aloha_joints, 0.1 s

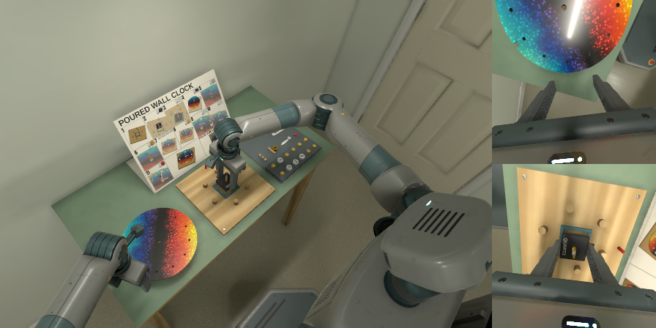R joints 82 29 -84 101 -97 93 -18, 601 -115 51, 0 -1 -100, 100 -3 0, 55. L joints 101 57 -110 115 -89 77 -8, 536 323 61, 0 0 -100, -91 -41 0, 80. Torso joints 650. Base. Camera 198 318 980, 35 -47 -81, -73 -68 8
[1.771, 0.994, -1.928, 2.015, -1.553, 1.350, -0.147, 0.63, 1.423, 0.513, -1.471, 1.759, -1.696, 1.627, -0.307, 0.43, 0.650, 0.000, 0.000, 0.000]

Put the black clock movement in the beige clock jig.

[1.771, 0.994, -1.928, 2.015, -1.553, 1.349, -0.147, 0.63, 1.419, 0.514, -1.471, 1.761, -1.699, 1.622, -0.304, 0.33, 0.650, 0.000, 0.000, 0.000]
